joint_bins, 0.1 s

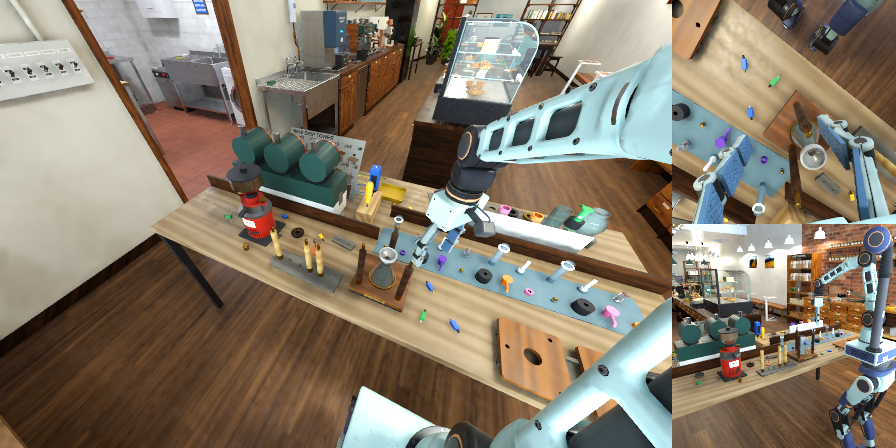R joints 6 9 21 113 -3 58 -35, 424 99 277, 1 1 -100, -78 62 0, 88. Torso joints 384. Base. Head 25 44. Camera -6 170 724, 65 30 -69, 42 -91 0

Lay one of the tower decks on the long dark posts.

136 129 124 132 127 123 111 163 128 128 128 128 128 128
